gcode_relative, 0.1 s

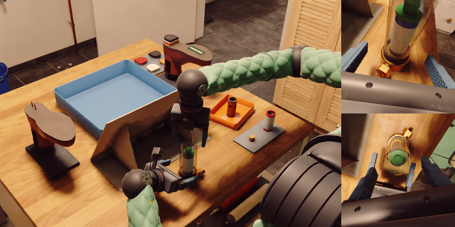R 574 0 179, 0 0 -100, -83 -56 0, 80. L 572 39 72, 8 -90 -42, -100 -9 0, 104. Camera -67 692 993, 58 -55 -60, -69 -73 1

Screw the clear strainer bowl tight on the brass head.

T1 G91 G1 X-9.1 Y-4.4 Z16.7
T2 G91 G1 X-2.1 Y18.0 Z11.1
